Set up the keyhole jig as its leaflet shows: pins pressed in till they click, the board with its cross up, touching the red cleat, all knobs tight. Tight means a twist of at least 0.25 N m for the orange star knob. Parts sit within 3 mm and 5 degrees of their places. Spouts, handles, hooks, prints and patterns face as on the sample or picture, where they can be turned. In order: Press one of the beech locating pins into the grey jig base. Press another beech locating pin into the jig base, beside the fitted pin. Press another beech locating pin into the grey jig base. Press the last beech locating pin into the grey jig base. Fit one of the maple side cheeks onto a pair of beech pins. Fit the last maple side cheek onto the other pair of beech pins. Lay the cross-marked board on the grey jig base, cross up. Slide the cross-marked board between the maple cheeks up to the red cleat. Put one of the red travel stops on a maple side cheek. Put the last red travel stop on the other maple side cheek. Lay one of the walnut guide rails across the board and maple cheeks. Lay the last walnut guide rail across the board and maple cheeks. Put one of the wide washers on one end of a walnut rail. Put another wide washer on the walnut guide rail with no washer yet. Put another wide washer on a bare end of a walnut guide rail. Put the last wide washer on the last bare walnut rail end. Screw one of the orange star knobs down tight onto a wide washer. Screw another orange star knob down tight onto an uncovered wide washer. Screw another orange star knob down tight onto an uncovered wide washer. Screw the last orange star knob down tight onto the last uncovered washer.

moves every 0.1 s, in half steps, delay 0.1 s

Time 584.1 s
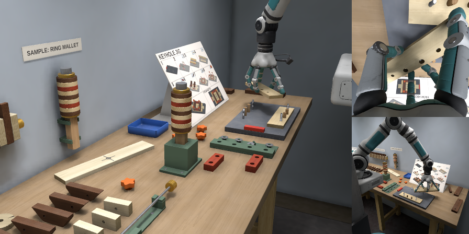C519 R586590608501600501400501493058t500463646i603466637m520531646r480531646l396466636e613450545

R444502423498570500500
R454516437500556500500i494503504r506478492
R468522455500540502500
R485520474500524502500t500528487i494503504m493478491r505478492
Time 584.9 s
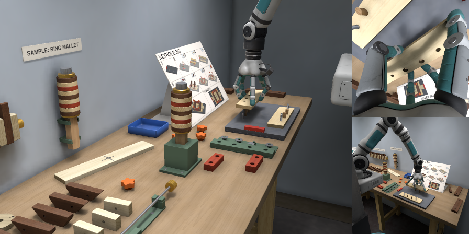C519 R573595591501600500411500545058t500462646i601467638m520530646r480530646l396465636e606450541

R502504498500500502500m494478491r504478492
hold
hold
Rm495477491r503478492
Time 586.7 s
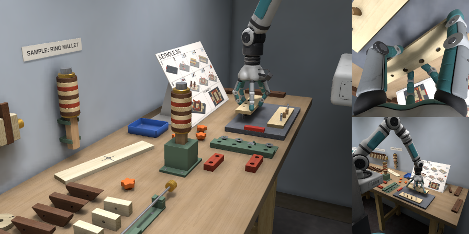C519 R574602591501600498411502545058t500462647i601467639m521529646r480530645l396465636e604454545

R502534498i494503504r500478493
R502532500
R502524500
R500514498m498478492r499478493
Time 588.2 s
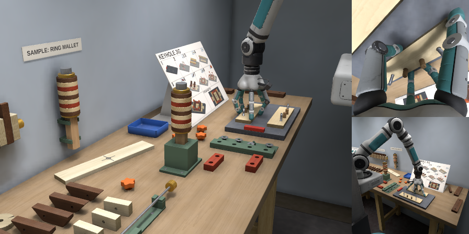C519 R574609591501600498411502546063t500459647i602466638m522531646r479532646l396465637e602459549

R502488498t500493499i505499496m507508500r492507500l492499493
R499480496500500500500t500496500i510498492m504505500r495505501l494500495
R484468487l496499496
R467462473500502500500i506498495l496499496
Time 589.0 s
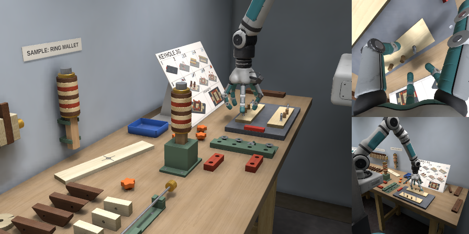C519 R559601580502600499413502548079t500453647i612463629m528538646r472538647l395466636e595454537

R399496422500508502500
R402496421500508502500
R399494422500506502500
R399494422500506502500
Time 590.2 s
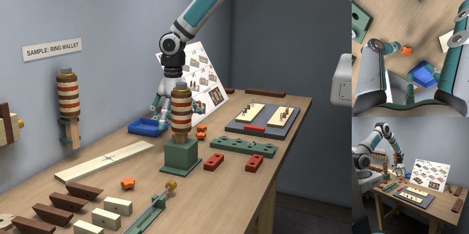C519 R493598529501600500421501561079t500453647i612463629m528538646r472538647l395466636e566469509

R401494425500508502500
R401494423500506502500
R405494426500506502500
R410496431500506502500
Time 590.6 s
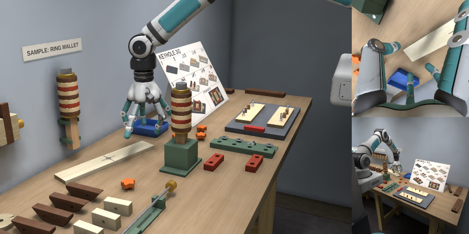C519 R471598512501600500425501566079t500453647i612463629m528538646r472538647l395466636e557484501

R422498441500506502500
R438502453
R463506472500502502500
R484508487
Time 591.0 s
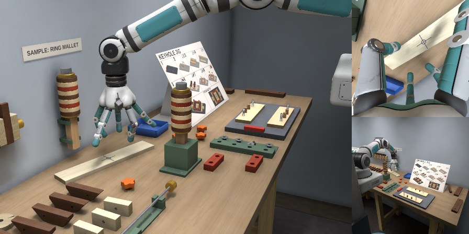C519 R456598500501600500427501568079t500453647i612463629m528538646r472538647l395466636e551502496

R496506497
R502504500
hold
hold
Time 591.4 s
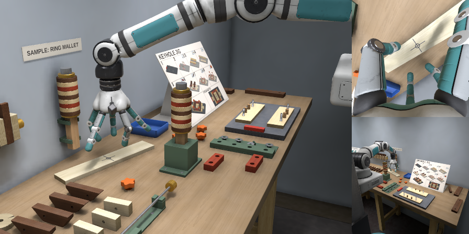C519 R454600499501600500427500569079t500453647i612463629m528538646r472538647l395466636e551504496

hold
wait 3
R505496503
hold
hold
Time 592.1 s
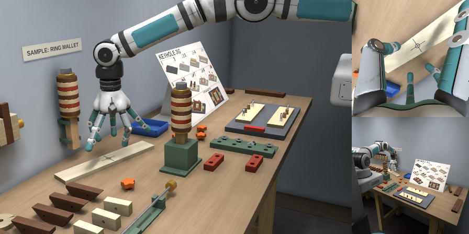C519 R455600500500600500427500569079t500453647i612463629m528538646r472538647l395466636e551503496

hold
R504508501
R504520503
R504536503
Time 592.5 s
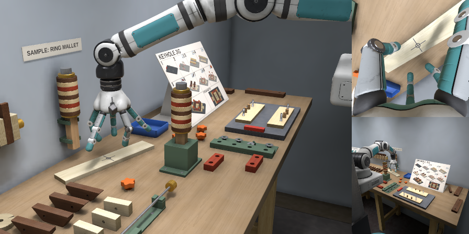C519 R455602500500600500427500569079t500453647i612463629m528538646r472538647l395466636e551505496

R504546503
R504546501
R504536501
R504520501
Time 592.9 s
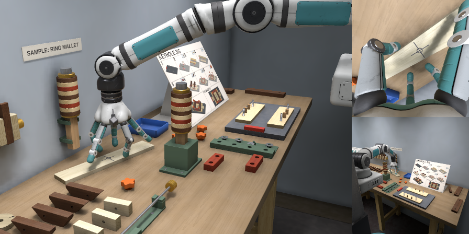C519 R455611500501600500427500569079t500453647i612463629m528538646r472538647l395466636e550513496

R504508501
R504502501
hold
Rr501500500
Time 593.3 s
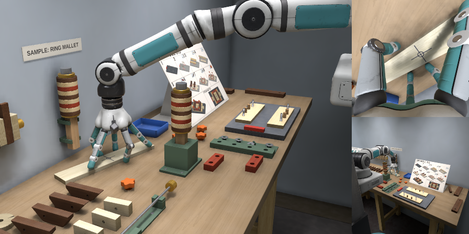C519 R455613500500600500427500569079t500453647i612463629m528538646r472538647l395466636e550514496

hold
Rt500502500m499499500r502499500l492498493
R504498501t500505500m497496500r503496500
Rt500508500m495494500r505493500
R504500501t500510500m494492500r506491500
Rt500502500m498497500r502496500
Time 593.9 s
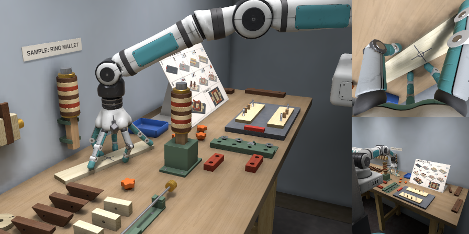C519 R455613500500600500427500569067t500459647i612463629m524534646r475534647l389464631e550514496

Rt500506497i498501502m497496498r503495498l499499499
Rt500518492i495502504m491488494r509487494l502500502
Rt500529486i494502505m486480490r515479489l505501504
R504496499t500529486i494502505m487479490r515479489l507502506
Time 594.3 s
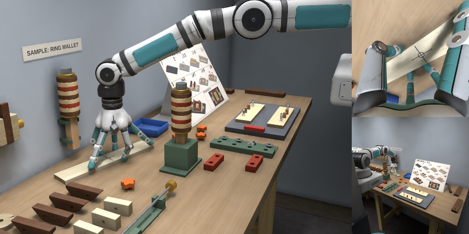C519 R455614500500600500427500569060t500463645i609465632m521531645r478531646l390464632e550515496

R504488501t500530485i494502505m487477490r514477489l506502505
R505478503i494502505m488477490r511477490l506502505
R513462509i494502504m489477490
R525448517i494502504l506502504
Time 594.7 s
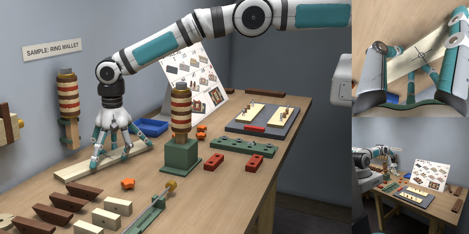C519 R455611500501600500427500568057t500463645i605466636m519531645r481531645l394465636e550509496

R542440533500498502500i494502504r510477490
R560444545500496502500
R576448558500496502500i494503504m490476489r509477490l506502504
R588452569500494502500
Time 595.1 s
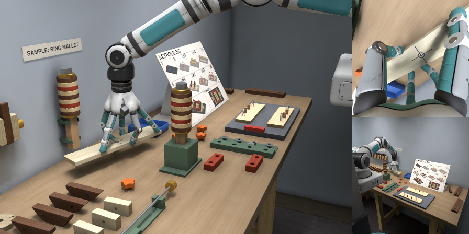C519 R465600508499600500426499567057t500463645i603466637m519531645r481531645l395465636e556485501

R597452575
R599454575500494500500i494502504m491475489r509476490
R597460575500494500500
R599470575500494500500
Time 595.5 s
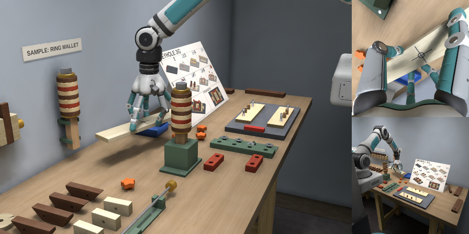C519 R484591524497600500423498564057t500463645i603466637m520530645r481530645l396465636e568465508

R601480578500494502500i494503504m492475489r508476490
R601490578500494502500
R603498578500496500500
R602502580500496500500i494503504r507475490
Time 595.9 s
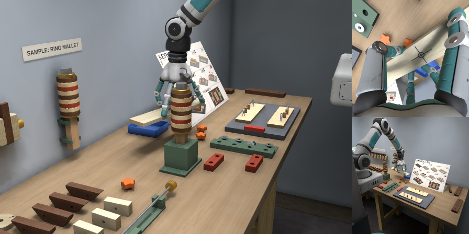C519 R505587540496600499420497561057t500463645i602466637m520530645r481530645l396465636e580454516

R602502580502494502500
R602502580502494502500
R603502578500494500500t500531484i494503504m493475489r506475490
R602502580500494500500
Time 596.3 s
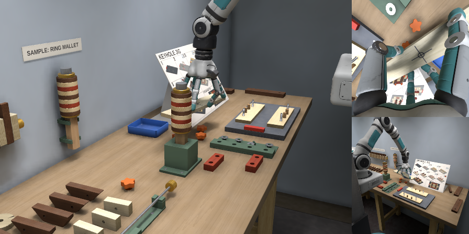C519 R527588558494600499418495557057t500463645i602466637m520530645r480530645l396465636e590449524

R602502580502494502500
R603502578502496502500m494474489
R601502578502496500500
R601502578502494500500
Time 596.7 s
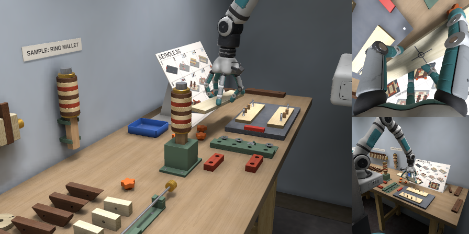C519 R548589575492600499416494554057t500463645i602466637m520530645r480530645l396465636e600447532

R600502580500494502500t500530485m495474490r505475491
R602502580500494502500
R603502578502494500500
R601502578502494500500
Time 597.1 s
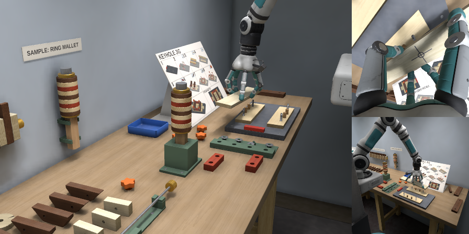C519 R570590592491600499414492550057t500463645i602466638m520530645r480530646l396465636e610448540

R601504578502494502500t500531484i494503504r504475490
R601504578502496502500
R595508572502496500500
R587516565502496500500
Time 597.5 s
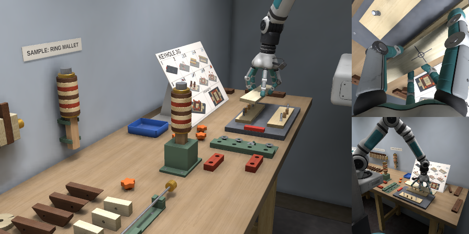C519 R591591609489599499412490546057t500463646i602466638m520530645r480530646l396465636e620451549

R567526550502496500500t500531485m496474489r503475490
R544532533
R522532515
R507526504
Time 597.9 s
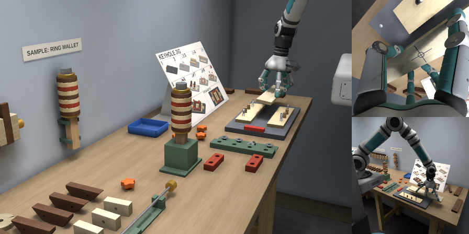C519 R604598619488599499411490544057t500462646i602466638m521530645r480529645l396465636e625457557

R502520498t500532484i494503504m497474490r502476491l506503504
R501516496
R500510498
R500504498
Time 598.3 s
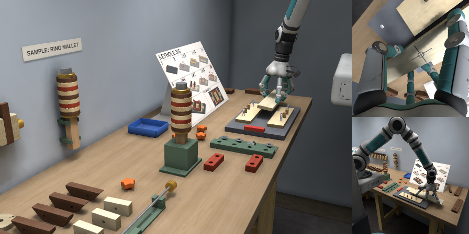C519 R604603619489599500411490544057t500462646i601466638m521529645r480529645l397465636e624460559

R500500498i494503504r501475491l506503504
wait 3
Rt500531484m498474490r500476491
R501498496
R499498494
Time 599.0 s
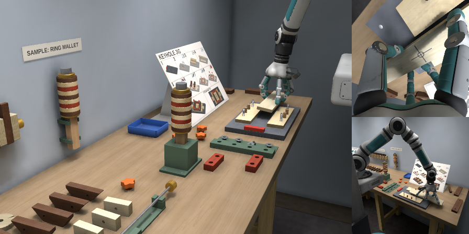C519 R604603619489599500411490544057t500462646i601466638m521529645r480529645l397465637e624460559

hold
hold
R500498498m499474490r499476491l506503504
R500502498
R500506498
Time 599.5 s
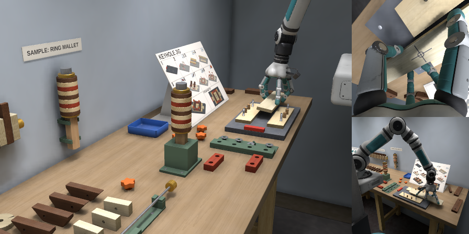C519 R604603619489599500411490544057t500462646i601466638m521529645r480529645l397465637e624460559

R500510498500498500500
R502512498
R504508499502500500500m500474490r498476492
R507504497500502500500
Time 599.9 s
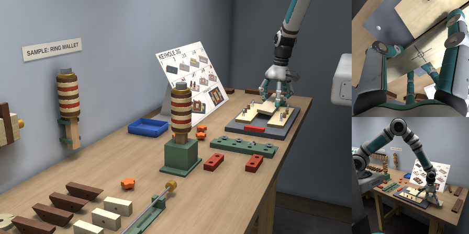C519 R604606619489599500411490544057t500462646i601466638m521529645r480529645l397465637e624462560

R505502495499502496500
R503504496496502491500
R498506498494500489500
R496506499497500487500
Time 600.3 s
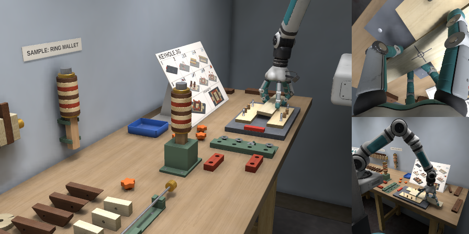C519 R605607619493600498411495545057t500462646i601466638m521529645r479529645l397465637e623462561

R496506499500500490500
R498504498501498494500t500532484m501474490r497476492l506503504
R498502498502498498500
hold
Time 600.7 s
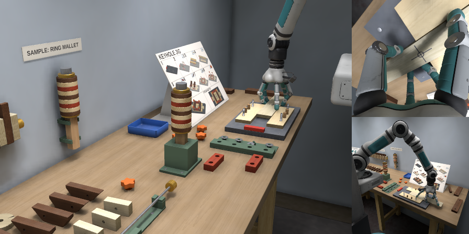C519 R604609619499600498410501544057t500462646i601466638m521529645r479529645l397465637e620464562

hold
Rt500525489i496502503m497481493r501482494l504502503
R502498498t500509497i498501501m499494498r500494498l501501501
Rt500499500i499500500m501500500r499500500l500501500
Ri499500500m501500500r499500500l501500500
R501498496i500500501m501500500r499500500l501500500
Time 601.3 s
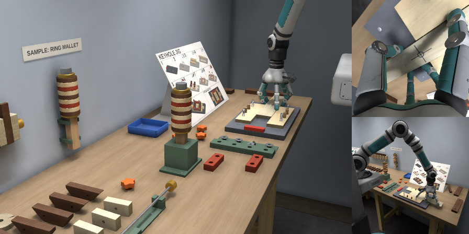C519 R604609619500600498410500544061t500459646i601466637m521531646r479531646l397465636e620464561

Rt500500499i499501501m501500500r499500500
Rt500498500i499501501m503502500r497502500l501501501
R502494498t500494500i503500498m506506500r494507500l497500499
R503484505t500493500i505499496m507507500r493508500l497501499
R505478515t500496501i509498493m504505501r496505501l492499495
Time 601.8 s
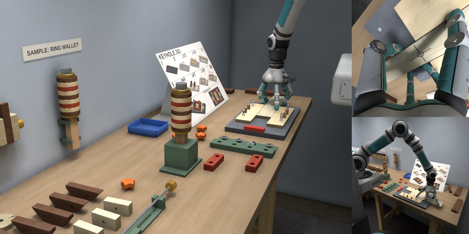C519 R604608619499600498410500544071t500455646i603466637m525534646r475535646l395465635e620464561

R514478550i508498494
R525484589t500501500l495498496
R532492615502502498500i503499497
R533498621
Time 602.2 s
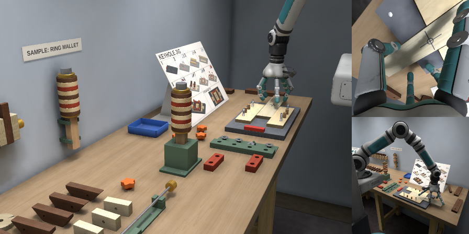C519 R607605633499600498410500544079t500453647i612464630m528538647r472538647l388463630e623470566

R530502612
R524508593i502499498
R509512545i502499498
R495514497
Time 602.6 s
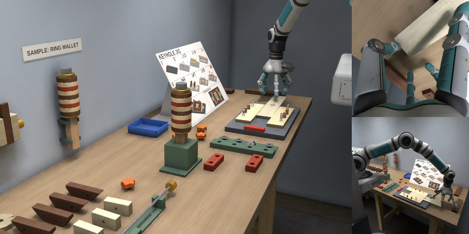C519 R613606655500600498411501545078t500453646i609464633m528538647r472538647l388463630e626485574

R481508463i504499496
R474500448l499500499
R470498439
R472498439
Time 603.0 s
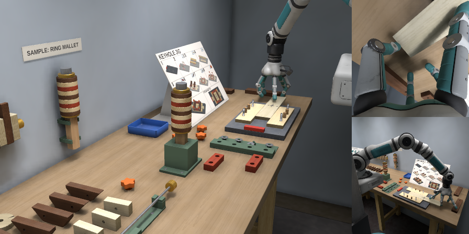C519 R609608648500600499411500545078t500453646i609464632m528538647r472538647l388463630e623478571

R472498439
R472498439
R471498441t500499500
R476498448
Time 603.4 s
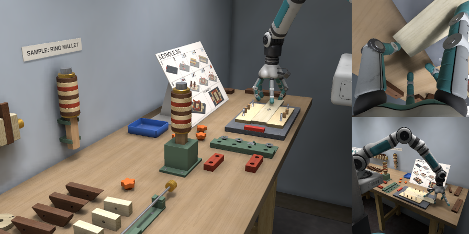C519 R602608635500600499411500545078t500453646i609465632m528538647r472538647l389464631e619471566

R482500460
R488500471
R490500478
R492500480
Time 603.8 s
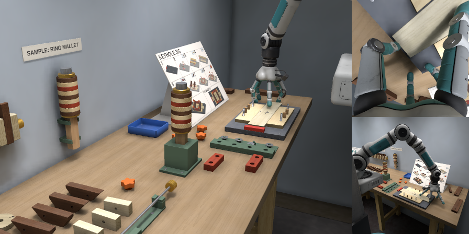C519 R599608627500600499411500545079t500453646i609465632m528538647r472538647l389464631e617468564

R495498485t500501501
R498498491
hold
hold
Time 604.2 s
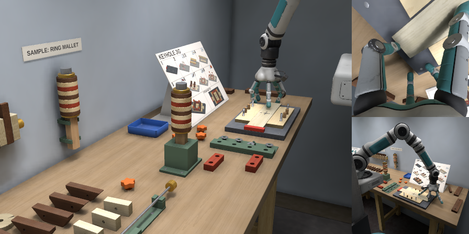C519 R598609625500600499410500544078t500453647i609465632m528538647r472538647l389464631e617468563

R504496503t500503500i503499497m499499500r501498500
R507494507t500507499m497496500r503496500
R505486507t500510499m495493500r505493500
R502478500t500511500m494491500r506492500
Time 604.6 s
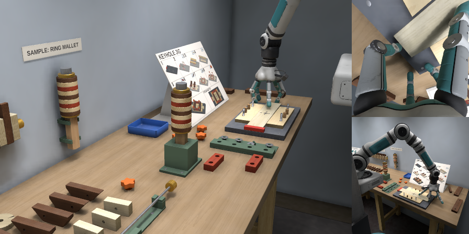C519 R598608627500600499411500545068t500460647i609465632m525535647r475535647l389464631e617468563

R498462489t500505500m494491500r506491500
R491450476502498498500t500504500m497496500r503496500
R477450451m499500500r501499500
R466458426502496498500t500507498i502499498m497497498r502497498l499500499
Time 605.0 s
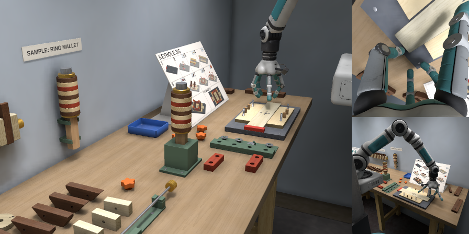C519 R596599622501600500410500544052t500467647i609465632m520528647r480528647l389464631e617460557

R454470403505494497500t500501500i503499497m499499500r501499500l498500498
R449482390505494497500t500502499m498498499r502498499l499500499
R446488383505494497500t500506498i501500499m497495499r504495499l501500500
R446488383505494497500t500498501i504499496m500499501r500500501l497498496
